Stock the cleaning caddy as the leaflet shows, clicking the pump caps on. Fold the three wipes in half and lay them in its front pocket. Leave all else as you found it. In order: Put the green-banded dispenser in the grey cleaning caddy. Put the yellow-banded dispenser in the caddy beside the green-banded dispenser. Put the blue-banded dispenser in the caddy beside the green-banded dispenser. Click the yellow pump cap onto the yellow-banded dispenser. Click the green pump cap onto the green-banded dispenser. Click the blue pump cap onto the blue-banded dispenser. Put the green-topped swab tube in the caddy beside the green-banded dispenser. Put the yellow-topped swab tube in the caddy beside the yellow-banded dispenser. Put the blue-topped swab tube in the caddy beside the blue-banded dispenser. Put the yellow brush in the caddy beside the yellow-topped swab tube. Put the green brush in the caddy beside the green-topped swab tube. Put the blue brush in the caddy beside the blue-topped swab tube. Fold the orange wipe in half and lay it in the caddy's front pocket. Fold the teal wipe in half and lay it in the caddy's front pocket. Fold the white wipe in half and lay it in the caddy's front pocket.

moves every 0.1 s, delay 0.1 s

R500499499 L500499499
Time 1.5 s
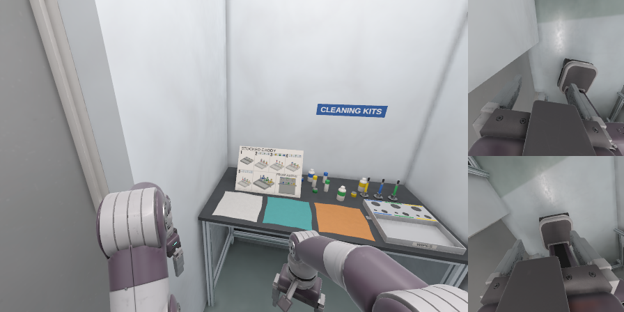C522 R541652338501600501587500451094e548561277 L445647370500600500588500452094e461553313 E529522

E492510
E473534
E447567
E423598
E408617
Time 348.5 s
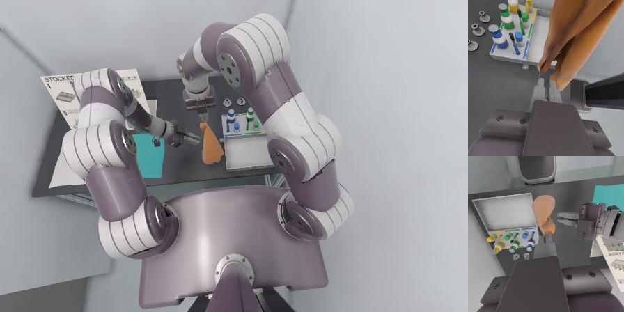C566 R473657357501600499402501483002e506556314 L460698354571571507509500400011e426591328 E494566

L504503496
hold
L501500499
hold
hold
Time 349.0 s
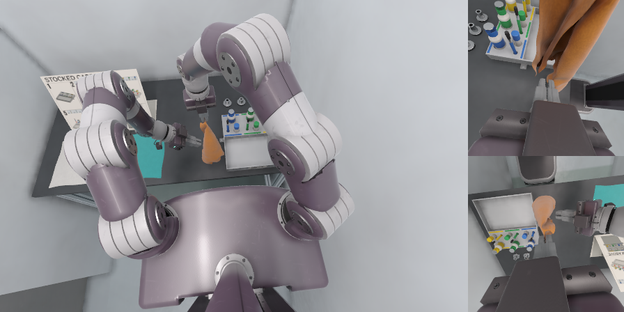C566 R473657357501600499402501483002e506556314 L461700353571570507509501400005e427593328 E494566

hold
hold
hold
hold
hold
hold
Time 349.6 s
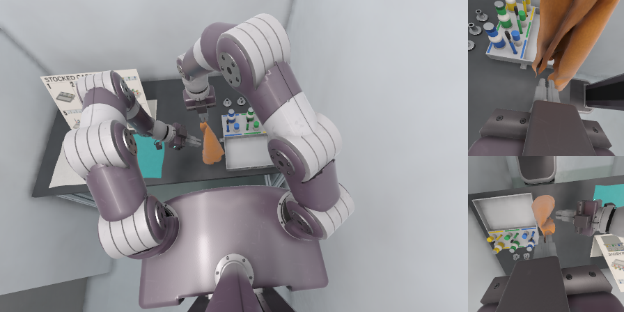C566 R473657357501600499402501483002e506556314 L461700353571570507509501400005e427593328 E494566

hold
hold
hold
hold
hold
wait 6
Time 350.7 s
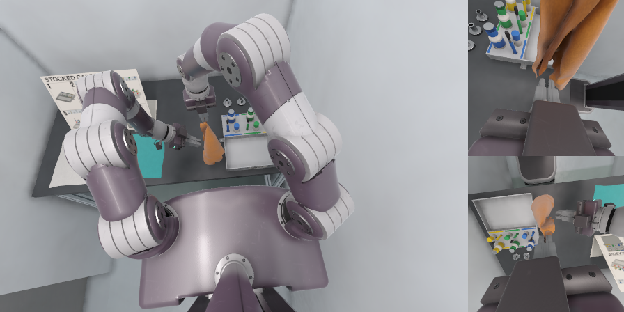C566 R473657357501600499402501483002e506556314 L461700353571570507509501400005e427593328 E494566

hold
hold
hold
hold
hold
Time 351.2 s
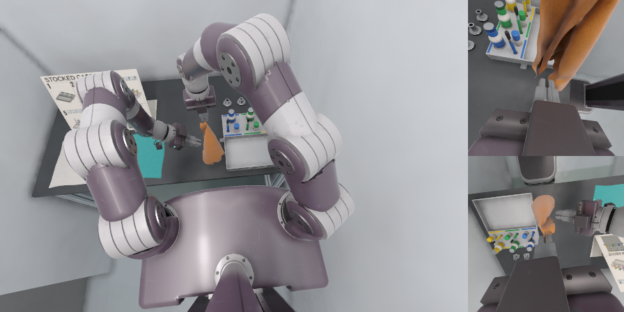C566 R473657357501600499402501483002e506556314 L461700353571570507509501400005e427593328 E494566

hold
hold
hold
hold
hold
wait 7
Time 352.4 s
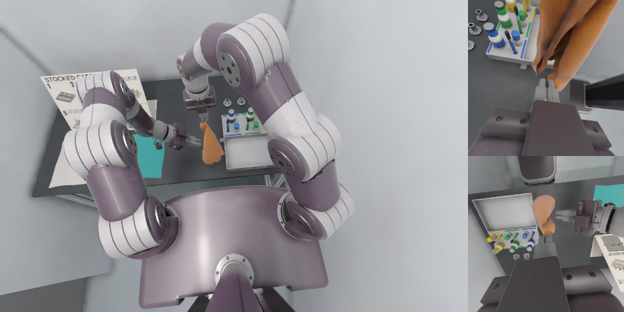C566 R473657357501600499402501483002e506556314 L461700353571570507509501400005e427593328 E494566

hold
hold
hold
hold
hold
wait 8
